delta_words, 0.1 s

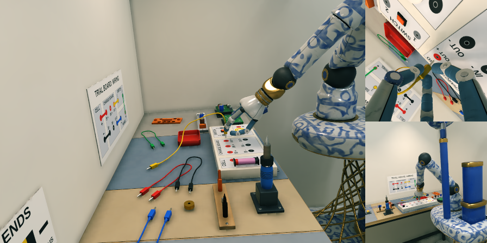R 141 349 954, -69 69 20, 5 32 -95, 14, tips 0 -13 150, 17 10 147, -10 8 148. Base. Camera 1234, -3 31 95, 100 8 0

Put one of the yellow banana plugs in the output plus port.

R right 3 down 4 tipleft 1 close 14t500507497i500500500m507490495 B500500500
